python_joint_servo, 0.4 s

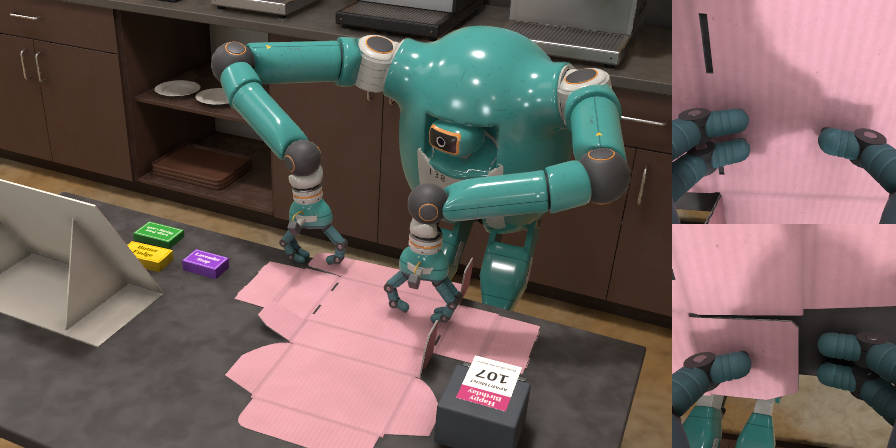R joints 103 74 -93 118 -90 61 -29, 438 -192 3, -1 13 -99, 8 -99 -13, 43, tips 0 -31 130, 12 30 130, -12 30 130. L joints 103 45 -81 91 -94 80 -17, 524 72 10, 0 0 -100, 7 -100 0, 45, tips 0 32 129, 12 -31 130, -12 -30 131. Torso joints 402. Base. Camera 1756 504 910, -79 -39 -48, -45 89 1
right.servo_j([1.800, 1.293, -1.622, 2.056, -1.571, 1.071, -0.511])
right.gripper.move(0.043)
right.move_thumb(0.000, -0.031, 0.130)
right.move_index(0.012, 0.030, 0.130)
right.move_middle(-0.012, 0.030, 0.130)
left.servo_j([1.798, 0.781, -1.414, 1.581, -1.634, 1.390, -0.300])
left.gripper.move(0.045)
left.move_thumb(0.000, 0.032, 0.129)
left.move_index(0.012, -0.031, 0.130)
left.move_middle(-0.012, -0.030, 0.131)
torso.move(0.402)
base.move(0.000, 0.000, 0.000)

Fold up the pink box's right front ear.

right.servo_j([1.792, 1.270, -1.623, 2.043, -1.581, 1.065, -0.504])
right.gripper.move(0.044)
right.move_thumb(0.000, -0.030, 0.130)
right.move_index(0.012, 0.029, 0.131)
right.move_middle(-0.012, 0.030, 0.131)
left.servo_j([1.775, 0.765, -1.427, 1.559, -1.656, 1.367, -0.314])
left.move_middle(-0.012, -0.030, 0.130)
